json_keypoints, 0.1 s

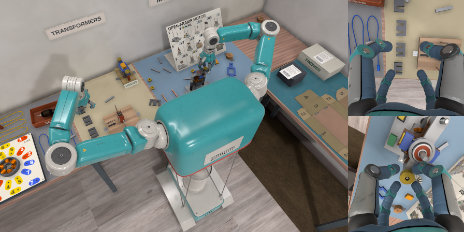R 368 -225 153, -1 0 -100, 97 -23 -1, 31, tips 0 -22 123, 22 0 123, 0 23 123, -22 0 123. L 374 461 230, 32 3 -95, 73 -64 22, 60, tips 0 37 123, 37 0 123, 0 -37 123, -37 0 123. Base. Camera -385 391 1128, 47 -26 -84, -47 -88 1
{"right": {"points": [368.2, -225.2, 272.5, 342.6, -218.9, 152.7, 392.6, -230.8, 152.4], "thumb": [0.0, -22.2, 123.3], "index": [21.8, 0.0, 123.1], "middle": [0.0, 22.6, 123.2], "ring": [-21.9, 0.0, 123.2]}, "left": {"points": [335.7, 456.9, 343.4, 403.1, 435.1, 238.5, 344.1, 486.9, 220.7], "thumb": [0.0, 36.9, 122.9], "index": [36.8, 0.0, 123.2], "middle": [0.0, -37.0, 123.3], "ring": [-37.3, 0.0, 123.2]}, "base": [0.0, 0.0, 0.000]}

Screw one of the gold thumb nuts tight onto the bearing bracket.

{"right": {"points": [367.1, -225.5, 273.2, 342.0, -231.9, 153.2, 391.8, -217.5, 153.2], "index": [21.4, 0.0, 123.3], "middle": [0.0, 23.2, 123.0], "ring": [-22.5, 0.0, 123.2]}, "left": {"points": [335.8, 456.9, 343.5, 403.2, 435.2, 238.6, 344.3, 486.9, 220.8], "thumb": [0.0, 37.5, 123.6], "index": [37.0, 0.0, 122.8], "middle": [0.0, -37.4, 122.9], "ring": [-37.2, 0.0, 123.1]}}
